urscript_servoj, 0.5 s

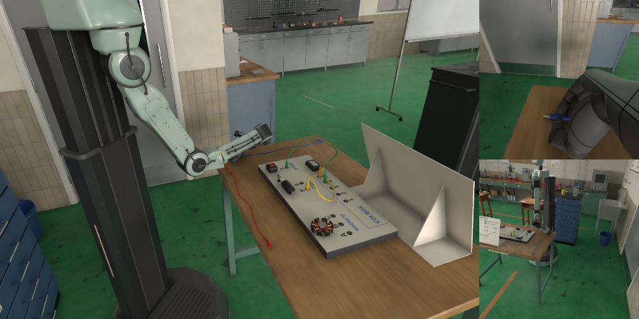R joints -62 18 80 48 -99 -41, 136 478 -1, -46 -28 -84, -52 85 0, 0, tips 23 41 129, 25 67 132, 8 52 89, -14 48 79. Torso joints 680. Base. Camera 759 -650 700, -40 78 -48, 90 43 -5
servoj([-1.0765, 0.3196, 1.3920, 0.8456, -1.7320, -0.7092])
rq_move(255)
set_thumb([0.023, 0.041, 0.129])
set_index([0.025, 0.067, 0.132])
set_middle([0.008, 0.052, 0.089])
set_ring([-0.014, 0.048, 0.079])
set_torso([0.680])
set_base([0.000, 0.000, 0.0000])

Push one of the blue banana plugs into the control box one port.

servoj([-1.0755, 0.3207, 1.3831, 0.8467, -1.7304, -0.7102])
rq_move(254)
set_thumb([0.025, 0.061, 0.118])
set_index([0.028, 0.048, 0.119])
set_middle([0.008, 0.052, 0.082])
set_ring([-0.014, 0.048, 0.074])
